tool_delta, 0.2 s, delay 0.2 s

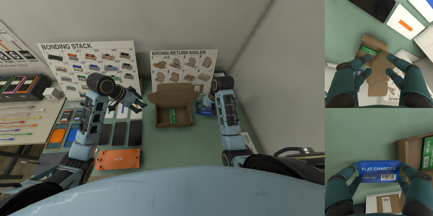R 250 582 332, 1 100 0, -99 1 15, 84, tips 19 -50 132, 19 50 131, -19 50 132, -19 -49 131. L -110 481 313, 41 88 22, -54 4 84, 33, tips 18 24 132, 19 -24 131, -19 -24 131, -19 24 131. Base. Head -7 59. Camera 1537, 0 86 51, 100 0 0

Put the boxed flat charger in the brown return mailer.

R513623501499500479485t500510501i500483501m500483501r500518501 L500500500500500500501i500500500r500500500 B500500500
